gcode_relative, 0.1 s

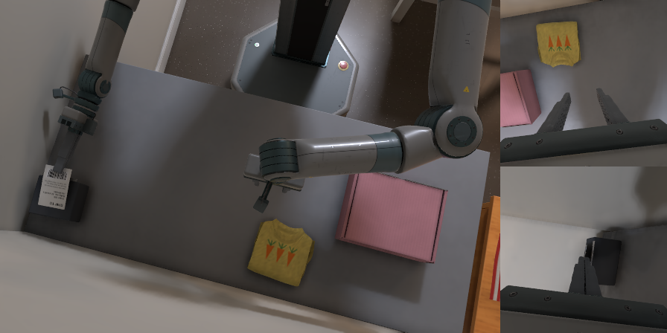R 724 -569 94, 99 -11 -10, -10 1 -100, 0. L 634 10 204, 3 0 -100, 0 -100 0, 60. Base. Camera 792 -3 1245, -18 -5 -98, -25 97 0

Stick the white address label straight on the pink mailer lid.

T1 G91 G1 X0.0 Y0.0 Z0.0 A0.0 B0.0 C0.0 S2.5
